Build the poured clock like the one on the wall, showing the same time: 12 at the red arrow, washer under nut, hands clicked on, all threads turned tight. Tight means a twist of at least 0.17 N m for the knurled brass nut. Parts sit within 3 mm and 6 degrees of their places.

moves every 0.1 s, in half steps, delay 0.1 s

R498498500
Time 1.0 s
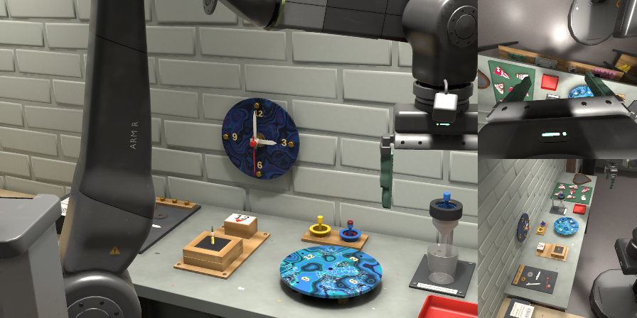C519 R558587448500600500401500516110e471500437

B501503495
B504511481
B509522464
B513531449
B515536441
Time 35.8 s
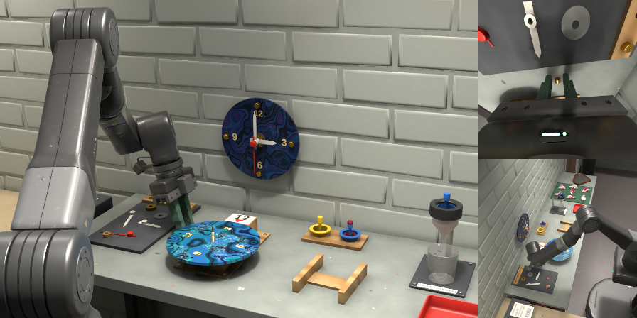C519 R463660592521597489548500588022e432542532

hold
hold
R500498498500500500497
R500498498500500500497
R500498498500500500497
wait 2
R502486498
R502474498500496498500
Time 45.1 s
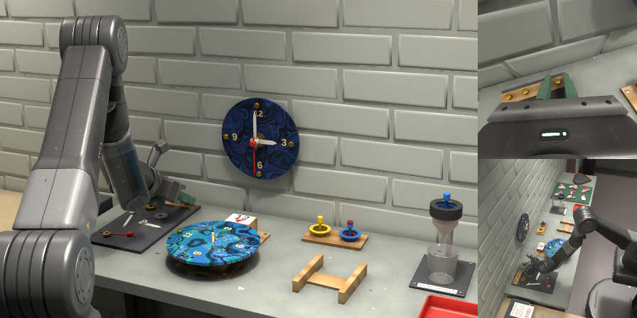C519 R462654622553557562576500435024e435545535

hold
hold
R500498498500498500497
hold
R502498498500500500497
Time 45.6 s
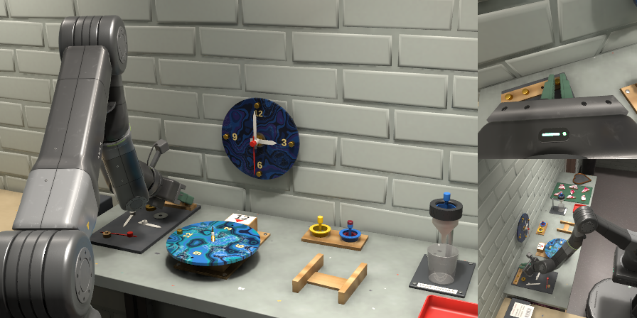C519 R462654622553557562576500435011e435545535

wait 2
R500486498
R501472496502500502500
R505454485504502501500
R515442472506504499500
R526444449504506499500
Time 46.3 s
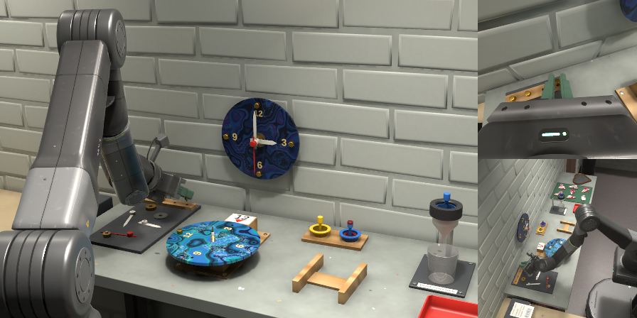C519 R463649621553557563576501435011e435541532

R535456427502508500500
R541468415500512498500
R544480411500512498500
R544492409500512498500
R544496409498514500500
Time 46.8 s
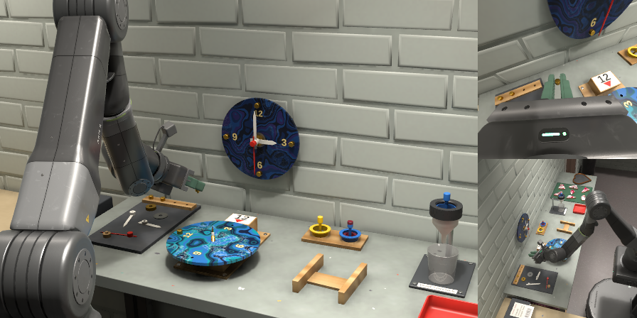C519 R471638604559555560571501429011e440528520

R544498409498514500500
R546498408500514500500
R544500409500514500500
R544500409500516500500
R544500409500516500500
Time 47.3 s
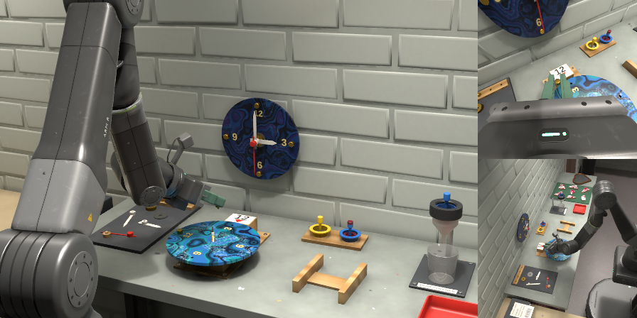C519 R485638576566555551560501420011e447522511

R544498409500516500500
R542498411500518502500
R539502416498518502500
R529508436496514501500
R518512459496508501500
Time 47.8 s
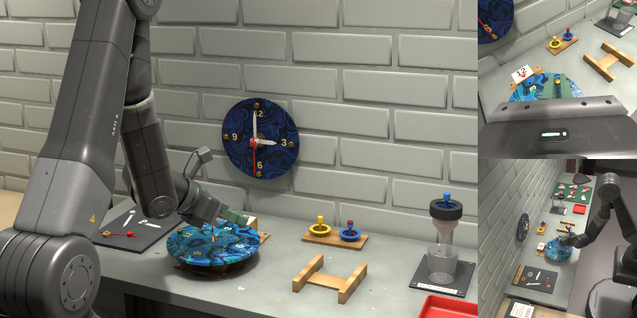C519 R496638552573556540547501412011e455518503

R508508480
R503500493500502500500
hold
hold
hold
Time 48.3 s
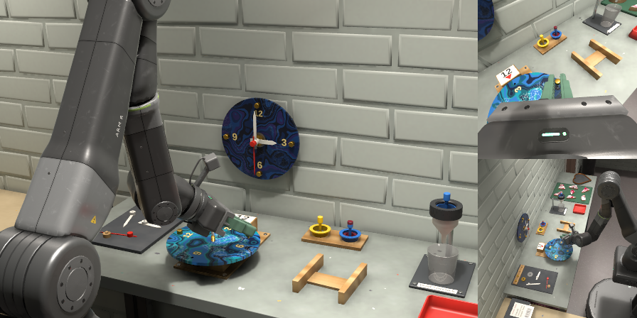C519 R499640547574557536544500410011e457518503

hold
hold
R498500500
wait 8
R498510498
R498520498
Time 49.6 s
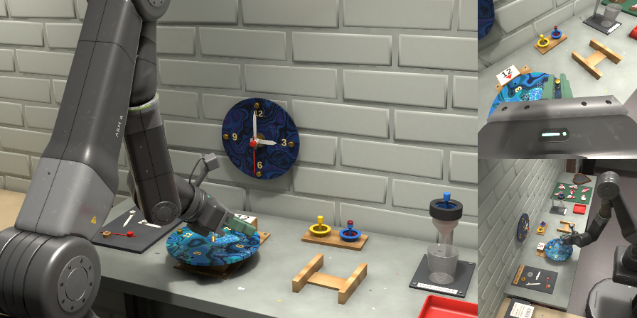C519 R499640547574557536543500410011e457518503

R500522500
R500518498
R500512498
R500510498
R500506498
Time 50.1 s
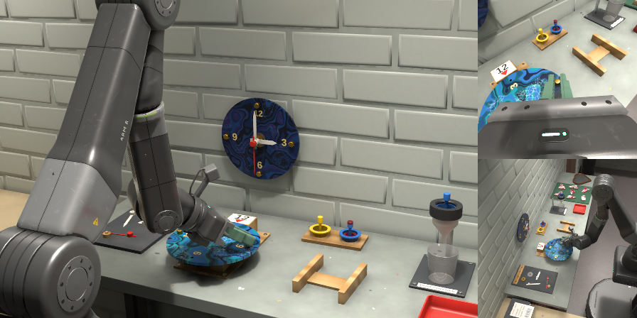C519 R499645547574557536544500410011e460523508

hold
R500500498
hold
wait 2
R491500486
R480500472
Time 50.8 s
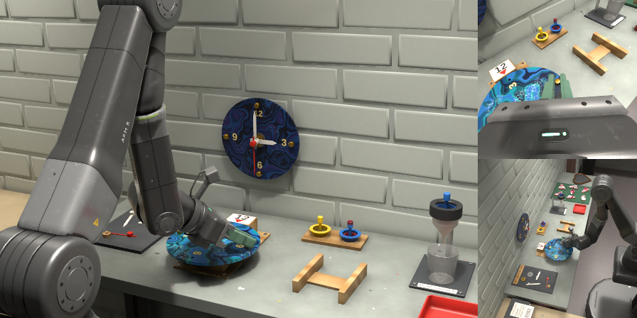C519 R499646547574557536543500410011e460523509

R470498466
R462498465
R457498470
R454498475
R451498482
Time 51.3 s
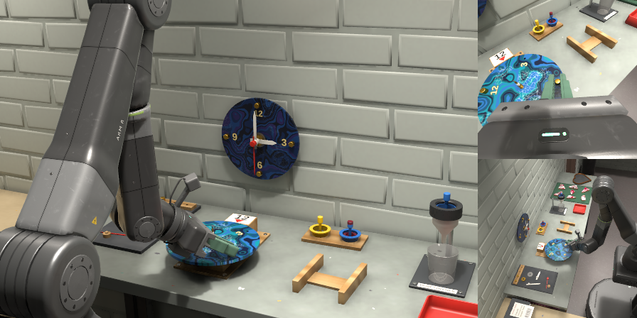C519 R489646538574557536544500410011e456523509

R448500489
R446500497
R450500505
R459500509
R469500509
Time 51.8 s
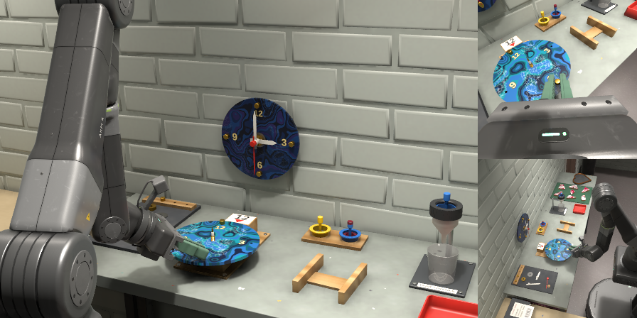C519 R475646537574557536544500410011e442523514

hold
R496498501
hold
hold
R500500498500500500508
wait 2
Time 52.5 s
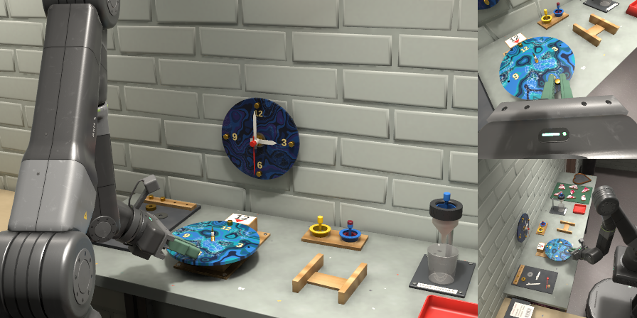C519 R472646539574557536543500410011e437523514

hold
hold
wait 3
R500486498500500500505
R499472504
R491466526506494501500
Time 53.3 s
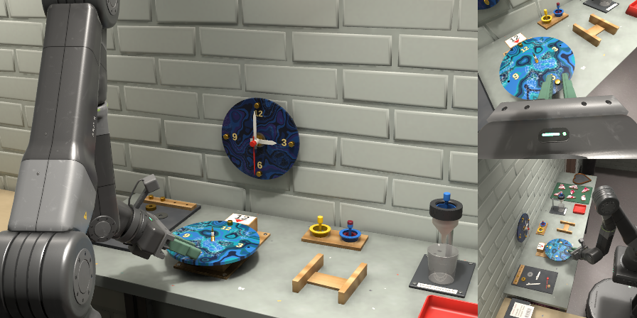C519 R472645539574557536543500410019e437522513

R483468555510490500500
R476480581506486501500
R472492596505482503500
R470498600503480503500
R469498603500480502500
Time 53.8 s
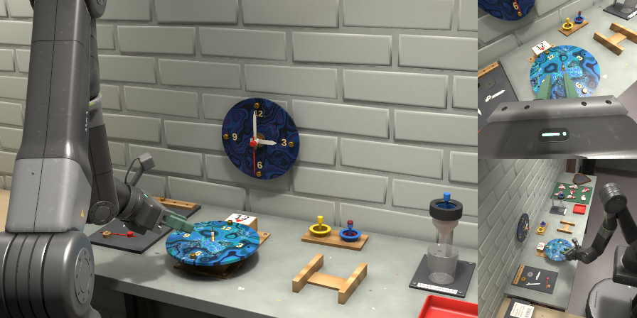C519 R467639556569556546553505415024e434518509

R469498603498478500500
R468500601498478500500
R470498600498478500500
R470498600498476500500
R470498600500476500500
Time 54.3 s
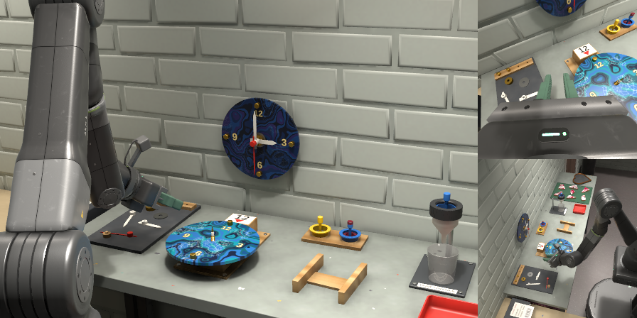C519 R459639585558557558568504427024e432523515

R470498600500478498500
R468498601499478496500
R468502599502478498500
R471512594502480498500
R476522587502484498500
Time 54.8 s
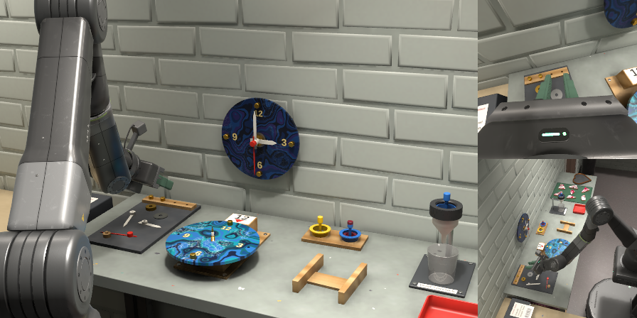C519 R451639611547557567581502441024e431531523

R482530559500488498500
R492532528498492498500
R498520509
R500508500
R502500498
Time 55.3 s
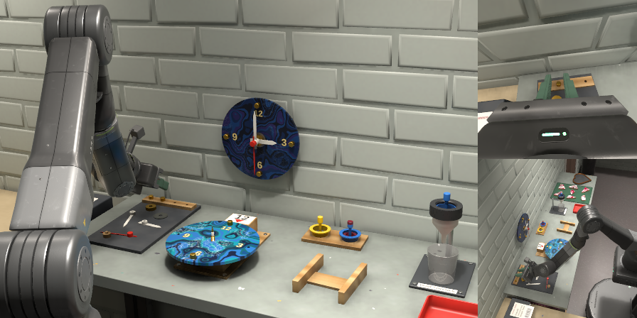C519 R446647628540557572587500451024e430541532

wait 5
R501498496
hold
hold
hold
R504508501
R507518505
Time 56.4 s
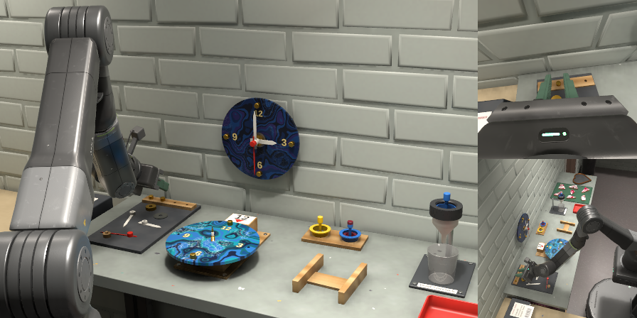C519 R446647628540557572587500451024e430541532

R508524507
R505520505
R502518500
R500512498
R500506498
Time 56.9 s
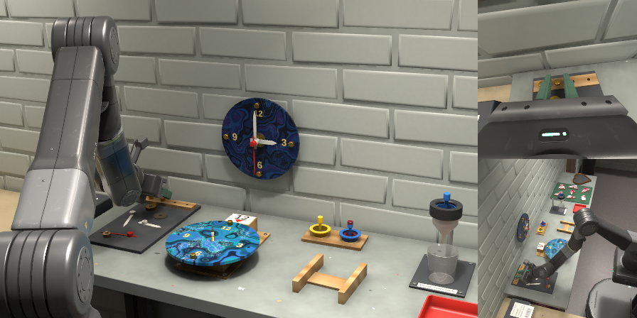C519 R447654629540557572587500451024e432545535

hold
hold
hold
R502496498500500500485
hold
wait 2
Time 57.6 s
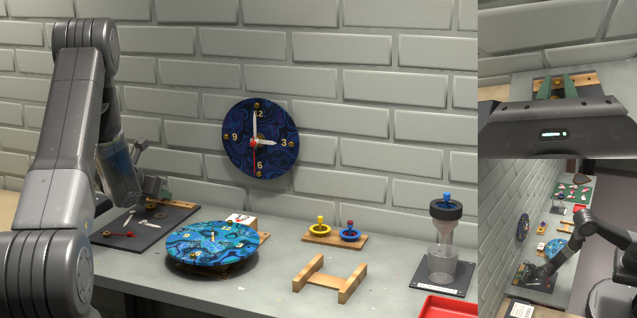C519 R447654629540557572587500451024e432546536

hold
hold
hold
R500498498500500500497
hold
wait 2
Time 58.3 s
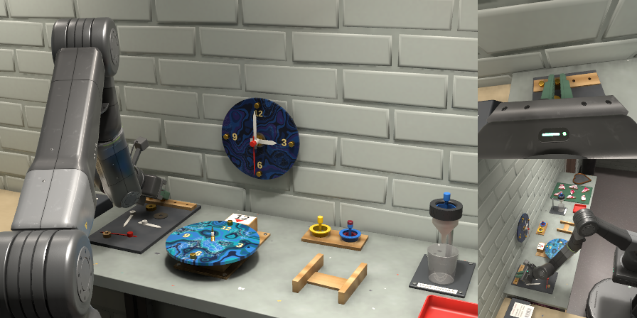C519 R447654630540557572587500451011e432546536

R502486498
R503472495
R504452483504502501500
R507438466506506501500
R516440439506508499500
R523454415504510499500
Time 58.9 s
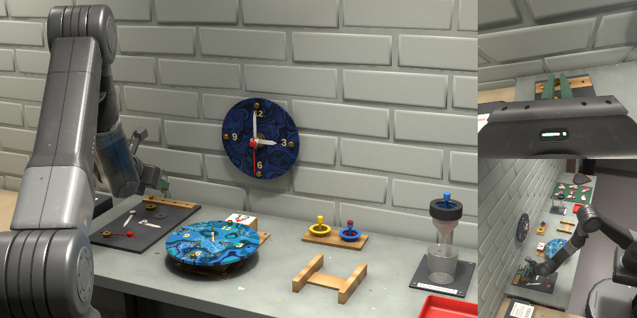C519 R448645626542555572586501449011e431539530

R526470402502512500500
R527484398500514500500
R529492396500514500500
R529496396500514500500
R528500394498514500500
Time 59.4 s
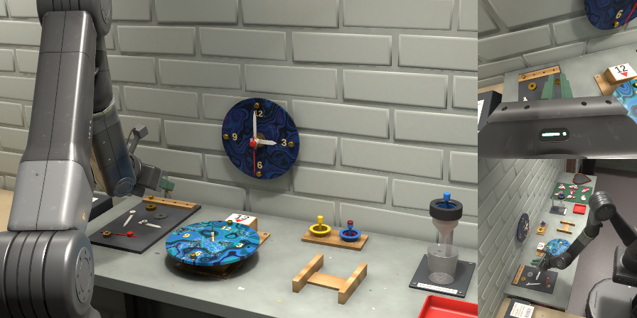C519 R454637600549554568580502440011e433525518

R526500394498514500500
R527500396498514500500
R526502402496512501500
R520508424496510501500
R514512450496506501500
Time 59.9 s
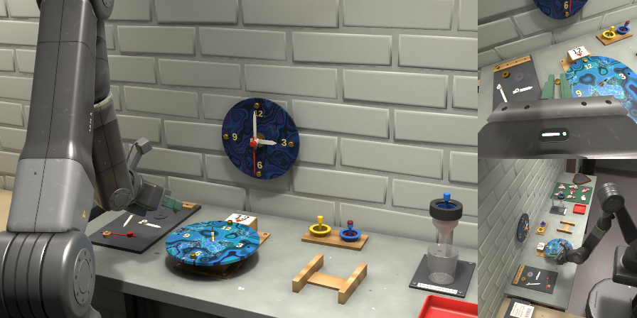C519 R462637572557555561572502431011e436518509

R505510476496504501500
R502502491
R500500498
hold
hold
hold
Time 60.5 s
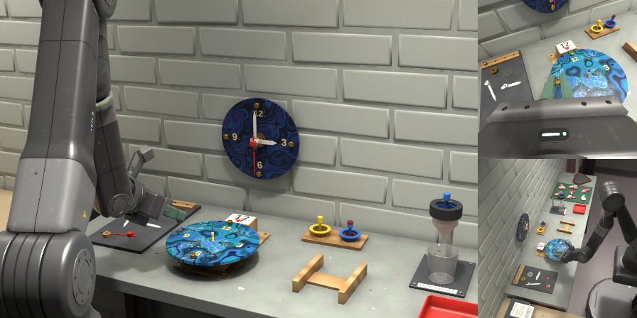C519 R463639566559557558570500429011e437518509

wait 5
R498512498
R496524499
R496524499
R500518498
R502512498
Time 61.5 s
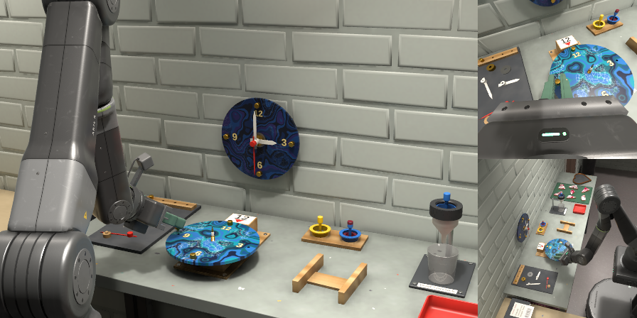C519 R463644566559557558570500429011e437521513

R500510498
R500506498
R500504498
hold
hold
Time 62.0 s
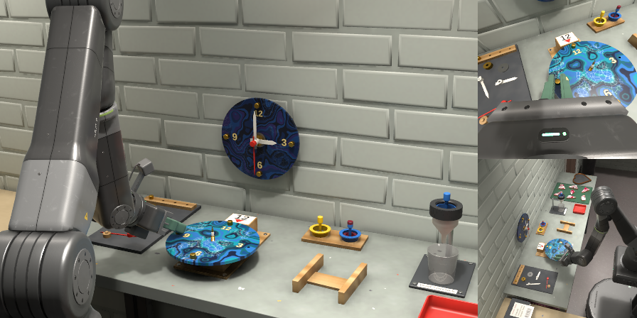C519 R463646566559557558570500429011e438524515

hold
R500498498500500500508
hold
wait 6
R502486498500500500505
R498472502500498500500
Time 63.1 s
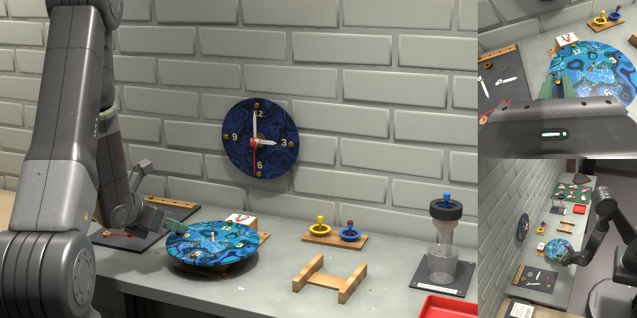C519 R463646566559557558570500429019e438524515

R489466525504496499500
R479468556507494496500
R470480580505492497500
R463492594502490498500
R462498600500490498500
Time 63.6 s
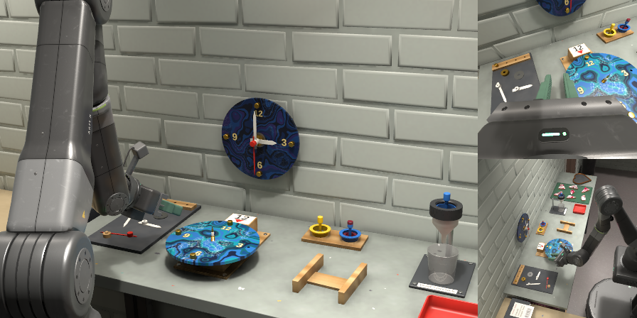C519 R458639577557554562573501432024e434521513

R462498600498490498500
R462498598498490498500
R462496598498490500500
R464498600500490502500
R464502598500490502500
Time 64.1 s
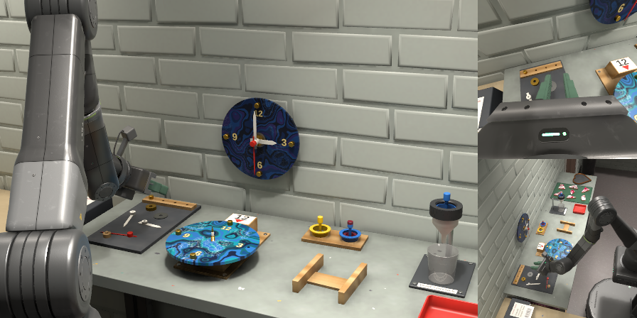C519 R448639606552555566579499439024e427529521

R463512596500490502500
R466522587502492502500
R478530558500494502500
R490532529498496502500
R498520509
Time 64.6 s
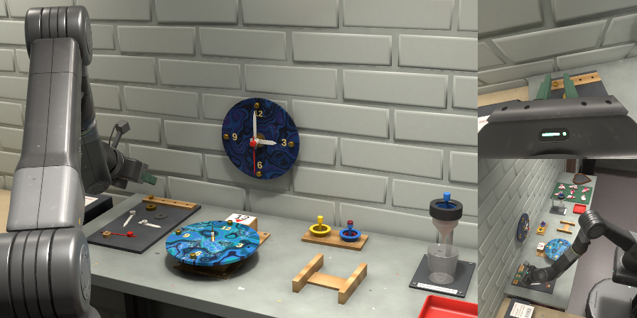C519 R439643629546556569583500445024e422541532

R502508500
R502500498
hold
hold
R504508501
R508518507
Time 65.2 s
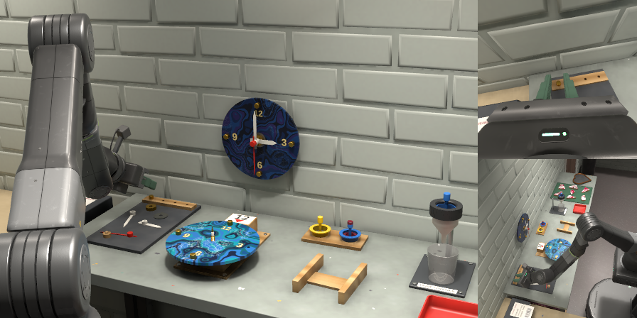C519 R438647632545557569584500446024e422544534

R508522507
R505522503
R502518500
R502512500
R502504498
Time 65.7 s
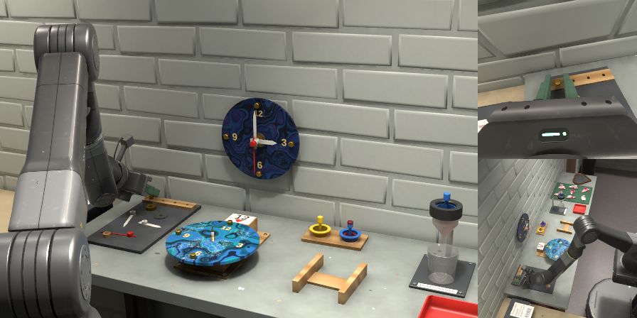C519 R439653633545557569584500446024e423549537

hold
hold
R500498498
hold
hold
R502498498500500500485
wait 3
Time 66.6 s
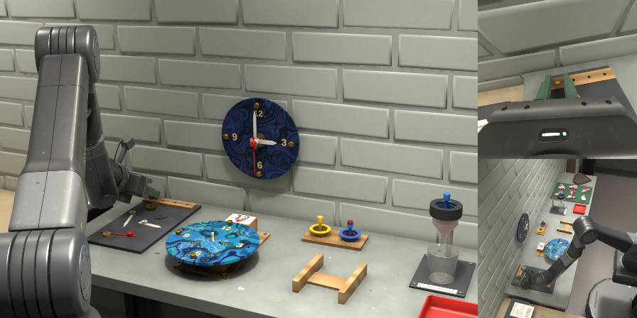C519 R440654633545557569584500446024e423549537

hold
hold
R500498498500500500497
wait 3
R501486496
R503472495
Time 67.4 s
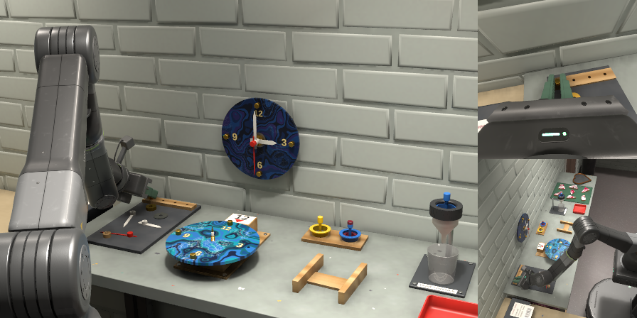C519 R439654633545557569584500446011e423550537

R509452486502502500500
R520436471506504499500
R537440445504506499500
R551454426500510500500
R560470416498512498500
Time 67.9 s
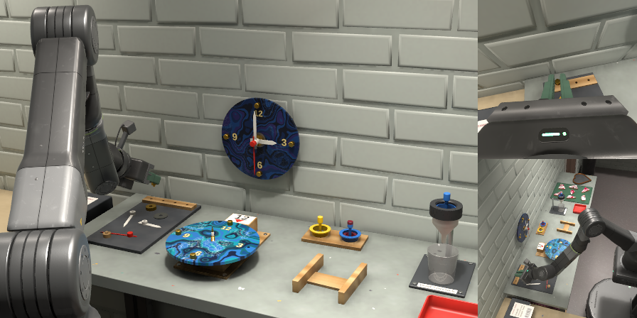C519 R443643629546555570583501444011e425539530

R563484411498512498500
R564492408498514498500
R562496409498514498500
R563498411500516498500
R565500410500516498500
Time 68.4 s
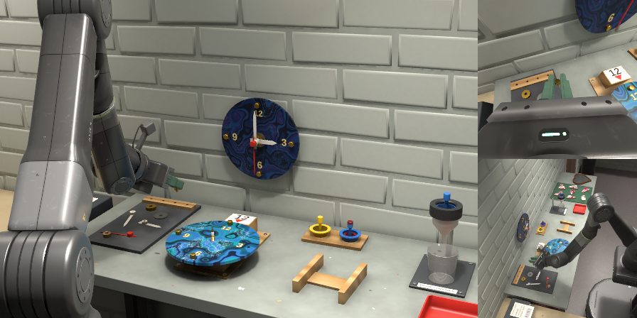C519 R461637603555556562575499434011e434527520

R562500409500516500500
R562498409500516500500
R565498410500518500500
R563500411500518502500
R562500409502520502500
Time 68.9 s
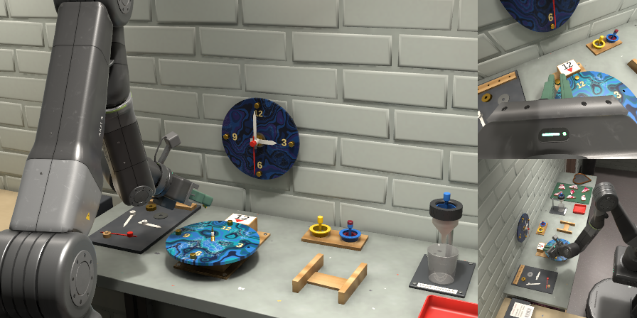C519 R478637578564555553564499423011e443521512

R562498409502520500500
R562498409500520500500
R559500414498520502500
R545506433498516502500
R528512457498512500500
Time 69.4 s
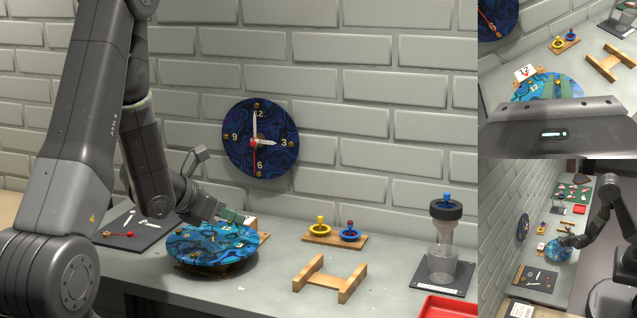C519 R496638553572556541549500413011e454518503

R514510479
hold
hold
hold
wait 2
R498498500
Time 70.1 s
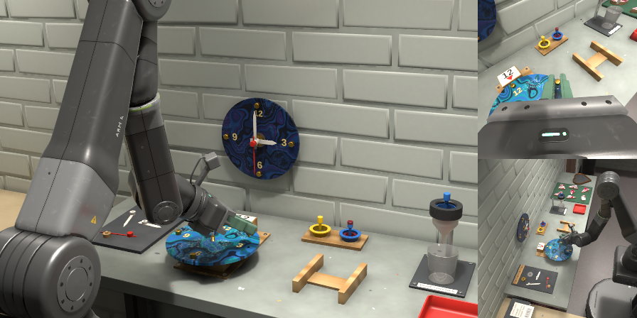C519 R500640548574557536544500410011e457518503

hold
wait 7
R498512498
R496524499
R498524498
R498518498
